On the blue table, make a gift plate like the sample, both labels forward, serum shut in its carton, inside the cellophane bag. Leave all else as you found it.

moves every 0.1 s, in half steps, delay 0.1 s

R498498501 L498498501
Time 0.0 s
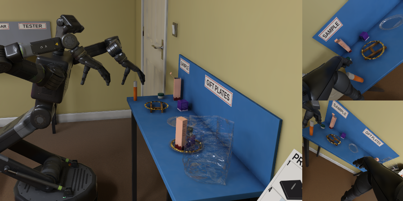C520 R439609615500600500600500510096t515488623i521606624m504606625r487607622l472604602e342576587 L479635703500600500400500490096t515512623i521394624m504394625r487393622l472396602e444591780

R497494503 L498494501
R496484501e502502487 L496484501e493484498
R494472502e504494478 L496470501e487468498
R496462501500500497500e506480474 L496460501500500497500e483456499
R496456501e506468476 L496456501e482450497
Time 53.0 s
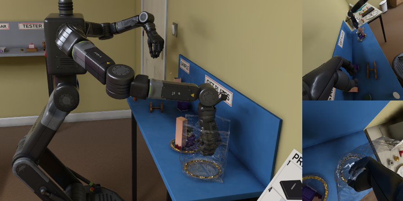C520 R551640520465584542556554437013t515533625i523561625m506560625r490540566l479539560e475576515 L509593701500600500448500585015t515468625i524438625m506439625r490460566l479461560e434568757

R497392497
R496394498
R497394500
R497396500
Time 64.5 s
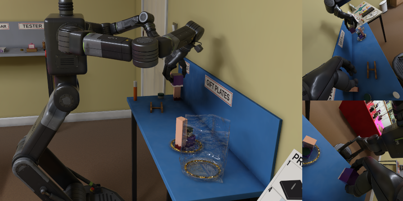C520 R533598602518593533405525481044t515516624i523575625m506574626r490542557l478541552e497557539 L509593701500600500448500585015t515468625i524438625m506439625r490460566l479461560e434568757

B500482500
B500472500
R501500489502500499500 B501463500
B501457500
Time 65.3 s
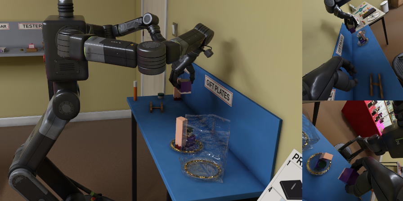C520 R539598575518592533405526481044t515516624i523575625m506574626r490542557l478541552e503557512 L515593673500600500448500585015t515468625i524438625m506439625r490460566l479461560e440568730

R497498497 B500436500
B501438500
B501438500
B501441500
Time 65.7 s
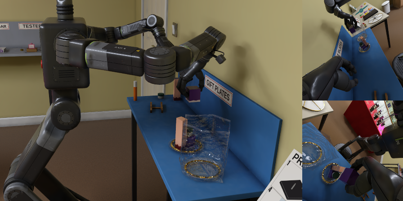C520 R546598545518592534405526481044t515516624i523575625m506574626r490542557l478541552e511557478 L521593643500600500448500585015t515468625i524438625m506439625r490460566l479461560e447568696

B501446500
B500451500
B500459500
B500467500
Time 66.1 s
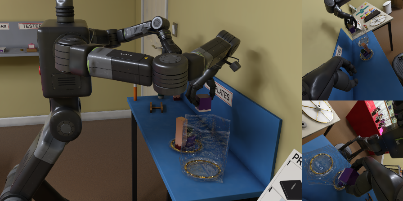C520 R551598524518592534405526481044t515516624i523575625m506574626r490542557l478541552e515557461 L526593623499600500448500585015t515468625i524438625m506439625r490460566l479461560e451568679

B501475501
B500484501
hold
hold
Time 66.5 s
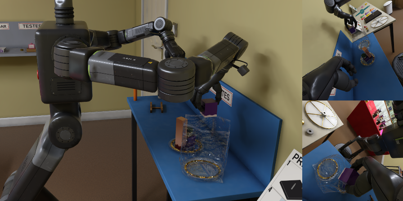C520 R553598513518592534405526480044t515516624i523575625m506574626r490542557l478541552e517557450 L529593611500600500447500585015t515468625i524438625m506439625r490460566l479461560e453568668

hold
hold
hold
hold
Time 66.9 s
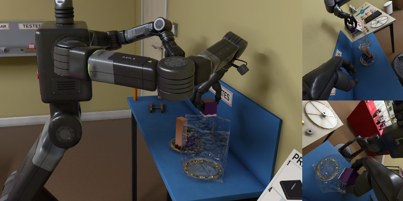C520 R553598514518592533405526480044t515516624i523575625m506574626r490542557l478541552e517557450 L528593613500600500447500585015t515468625i524438625m506439625r490460566l479461560e453568668

R502520496499500498500
R504544499497500500500
R506562500
R507570502
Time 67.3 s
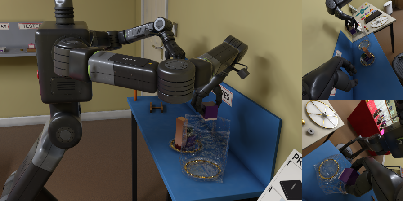C520 R554603513518593533405526480044t515516624i523575625m506574626r490542557l478541552e517559450 L528593612500600500448500585015t515468625i524438625m506439625r490460566l479461560e453568668

R506576500
R503576500
R500574503e498526507
R498574504
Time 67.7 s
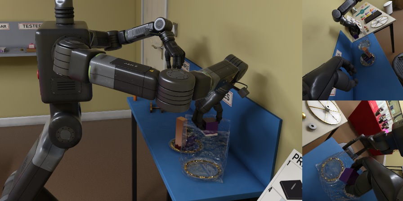C520 R555620514518593532405525480044t515516624i523575625m506574626r490542557l478541552e517568452 L529593612500600500447500585015t515468625i524438625m506439625r490460566l479461560e453568668

R495574504
R493574501
R489570499
R485568497
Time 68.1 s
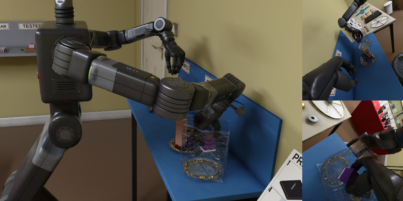C520 R555636515518593532405525480044t515516624i523575625m506574626r490542557l478541552e516575454 L528593612500600500447500585015t515468625i524438625m506439625r490460566l479461560e453568668

R482562497
R482556497e494518500
R489540499e497512503
R496524498
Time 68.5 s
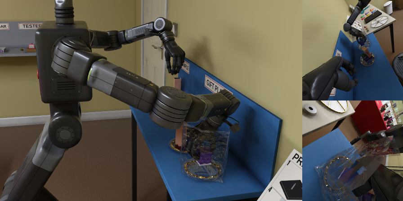C520 R552648514518593532405525480044t515516624i523575625m506574626r490542557l478541552e515579454 L528593612500600500447500585015t515468625i524438625m506439625r490460566l479461560e453568668

R497516500
R499516498
hold
R499502498
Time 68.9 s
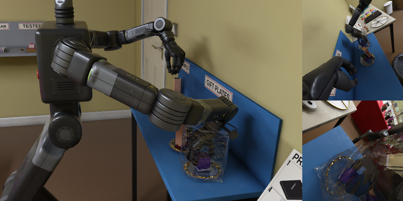C520 R551654514518593532405525480044t515516624i523575625m506574626r490542557l478541552e514581455 L528593612500600500447500585015t515468625i524438625m506439625r490460566l479461560e453568668

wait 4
Rt500507499i500497500m500496499r500501500
Rt500503500i500499500m500498500
Rt500499500i500501500m500501500r500499500
Rt500499500i500501500r500499500
Rt500499500i500502500m500502500
Rt500498500i500503500m500503500
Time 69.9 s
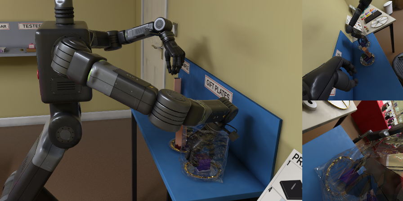C520 R551654514518593532405525480047t515514625i524576625m506575626r490541557l478541552e514581455 L528593612500600500447500585015t515468625i524438625m506439625r490460566l479461560e453568668

Rt500496500i500505500m500505500
Ri500505500m500507500r500499504l501498503
Rt500499500
Rl500499506
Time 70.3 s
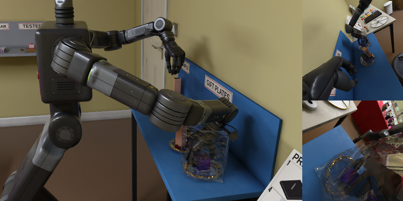C520 R551654514518593532405525480056t515510625i524581626m506581626r490541559l479540553e514581455 L528593612500600500447500585015t515468625i524438625m506439625r490460566l479461560e453568668

R499496498r500500502l500499504
R499480498r500500502l500500504
R499458498r500500502
R504440499r500500502
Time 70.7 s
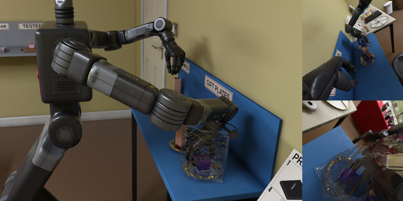C520 R551651514518593532405526480056t515511625i524582625m506583626r490540563l478539558e514580455 L529593612500600500447500585015t515468625i524438625m506439625r490460566l479461560e453568668

R511430501m500499500r500500502
R515418503r500500502
R515410503r500500502e511460501
R511404498e510452496
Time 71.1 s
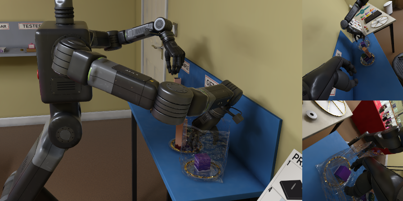C520 R554636514518593532405526480056t515511625i524582625m506582626r490540565l478539559e516575453 L528593612500600500447500585015t515468625i524438625m506439625r490460566l479461560e453568668

R503400495
R496400495
R490400501
R489410502
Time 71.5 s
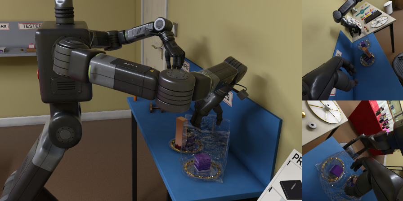C520 R555613514519593532405526480056t515511625i524582625m506582626r490540566l478539559e517564451 L528593612500600500447500585015t515468625i524438625m506439625r490460566l479461560e453568668

R490424501
R494454500
R497480500
hold
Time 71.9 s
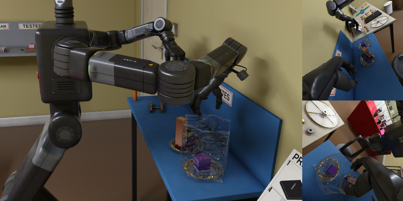C520 R553603514518593532405526480056t515511625i524582625m506582626r490540566l478539559e518560451 L528593612500600500447500585015t515468625i524438625m506439625r490460566l479461560e453568668

hold
R497498500
L496498501t500501500i500499500m500499500
L480498520502492499500
L463498545502482499500t500502500m500498500
L444498570502472499500i500498500
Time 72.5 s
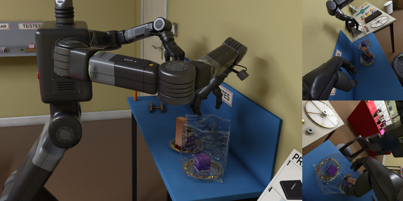C520 R553603514518593532405525480056t515511625i524582625m506582626r490540566l478539559e518560451 L527593613500600500446500584016t515468625i524438625m506438625r490460566l479461560e451568669

L430498584503466497500
L425498588504464499500t500502500i500497500m500498500
L427496590504462499500i500499500m500499500
L428498591504462499500t500503500i500497500m500497500
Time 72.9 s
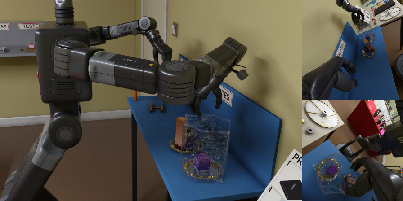C520 R553602515518593532405526480056t515511625i524582625m506582626r490540566l478539559e518560451 L514593630501600503428499570019t515470625i524436625m506436625r490460566l479461560e429562675

L431502591504462499500t500501500i500499500m500499500
L442510595506458500500t500504500i500496500m500496500
L454520600506454500500t500501500i500499500m500499500
L476532600506450500500t500505500i500496500m500495500
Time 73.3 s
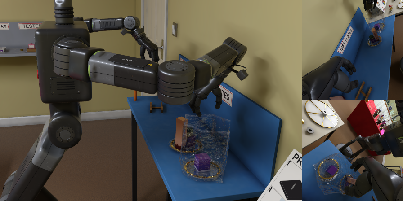C520 R553603515518593532405526480056t515511625i524582625m506582626r490540566l478539559e518560451 L500594650501600506411498546024t515473625i524433625m506434625r490460566l479461560e404550675

L495546602507446502500t500501500i500499500m500499500
L517556596505446503500t500505500i500495500m500495500
L533562588505450503500t500501500i500499500m500499500
L542566583507450502500t501506500i500495500m500494500
